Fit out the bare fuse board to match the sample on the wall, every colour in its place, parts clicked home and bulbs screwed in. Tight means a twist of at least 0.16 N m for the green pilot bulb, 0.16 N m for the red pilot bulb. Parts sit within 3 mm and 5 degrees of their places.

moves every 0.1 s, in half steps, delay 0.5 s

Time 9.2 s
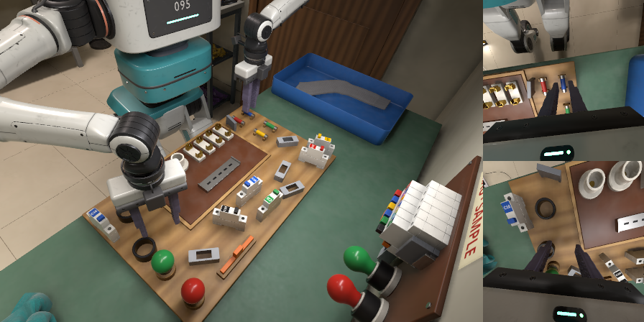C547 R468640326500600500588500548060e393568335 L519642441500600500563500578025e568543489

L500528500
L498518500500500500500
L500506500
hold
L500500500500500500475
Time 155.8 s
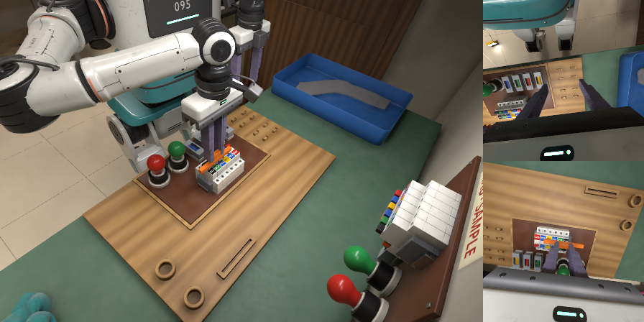C547 R493617367501600499437500422023e426564335 L514614434500600499563501578080e569548485

R500516500
hold
hold
R504502497
R507504495
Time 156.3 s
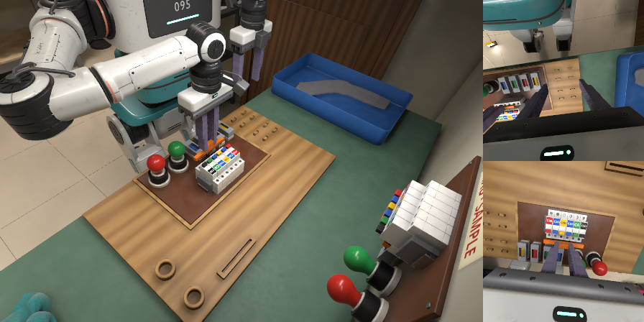C547 R490627378500600500437500422023e428569335 L514615435500600500563500578080e569548486

R509504492
R509504492
R506510497
R502516500
R500520500
R500520500
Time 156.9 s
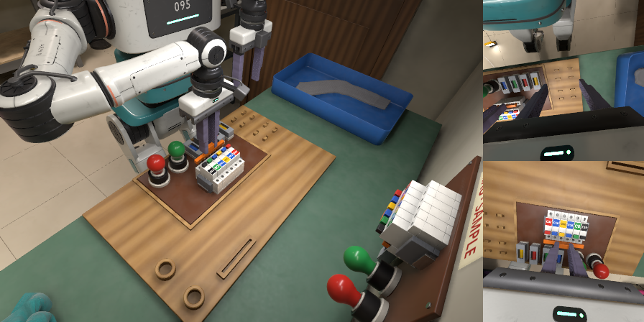C547 R491628377500600500437500422023e429570335 L514615435500600500563500578080e569548486

R500512500
hold
hold
R500500500
hold
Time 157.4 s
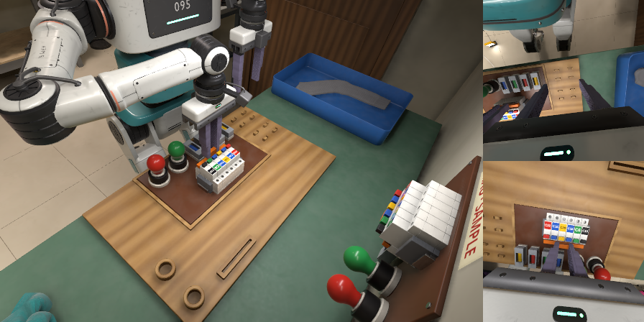C547 R492632376500600500437500422023e429572335 L514615435500600500563500578080e569548486

hold
L500500500
R500500500500500500510
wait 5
R500494500
R500480500
R497464496
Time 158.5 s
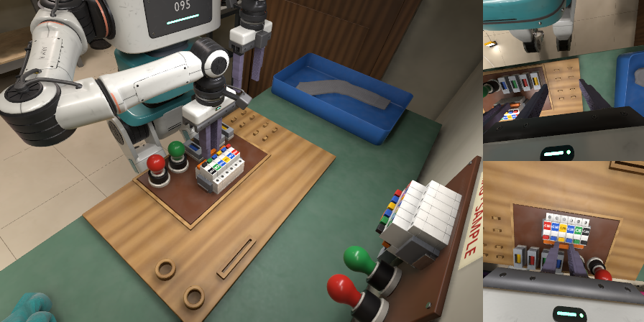C547 R492632376500600500437500422033e429572335 L514615435500600500563500578080e569548486

R492450487
R477446474500502500540
R459454448500502500540
R443464429500500500540
R435470420500500500540 L500500500
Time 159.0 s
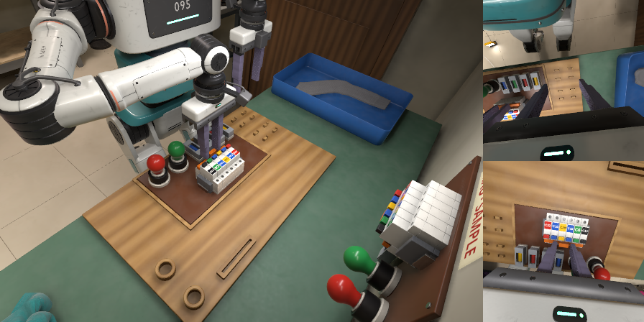C547 R491628376500600500437500422033e429570335 L514615435500600500563500578080e569548486

R433476418500500502520
R435480416
R433482416
R433484416
R433488418
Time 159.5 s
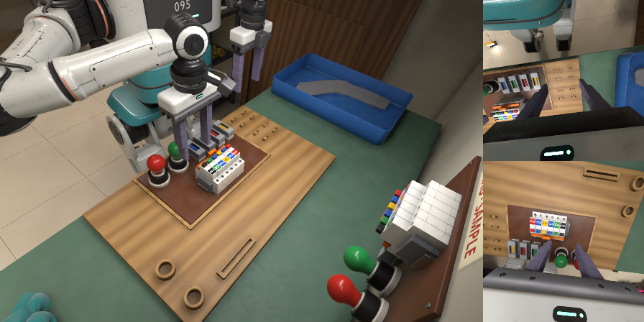C547 R480617361501600500437500423079e411565333 L514615435500600500563500578080e569548486

R435494420
R445504430
R464518454
R481522475
R494514491
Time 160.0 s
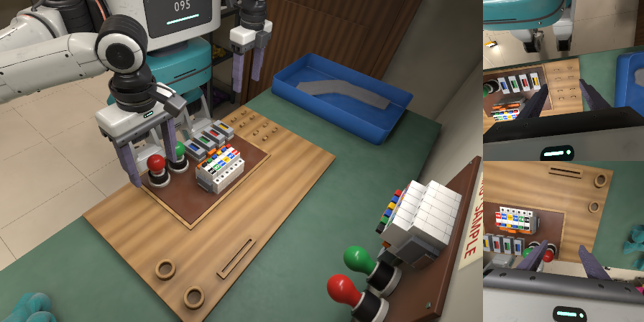C547 R461612338500600501437501423080e389565336 L514615435500600500563500578080e569549486

hold
hold
hold
hold
hold
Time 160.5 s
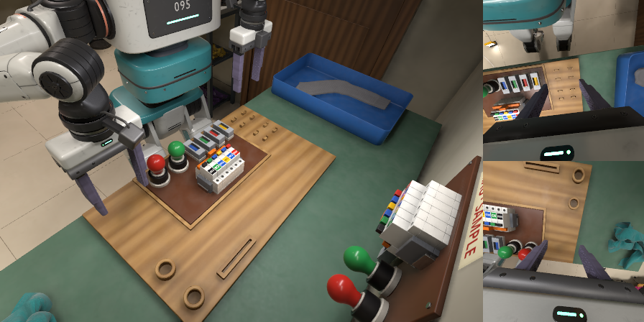C547 R453615327500600500437500423080e381566338 L514615435500600500563500578080e569548486

hold
hold
hold
hold
hold
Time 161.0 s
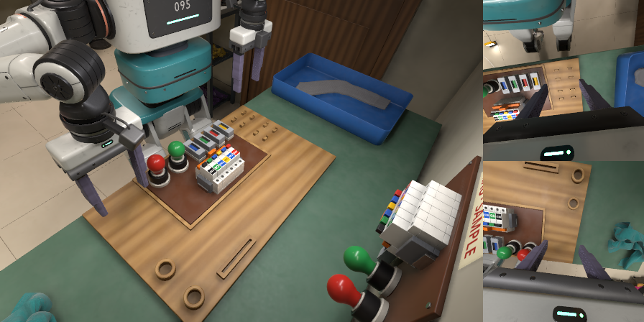C547 R453615327500600500437500423080e381566338 L514615435500600500563500578080e569548486

hold
hold
hold
hold
hold
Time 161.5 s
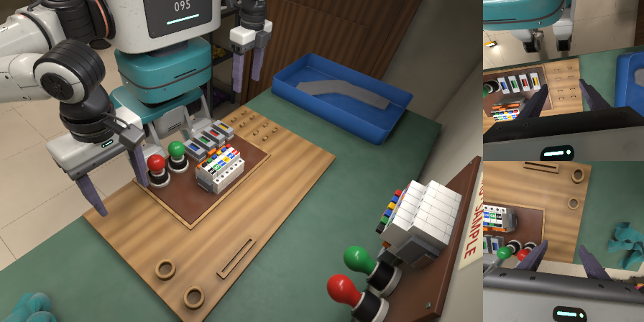C547 R453615327500600500437500423080e381566338 L514615435500600500563500578080e569548486

done
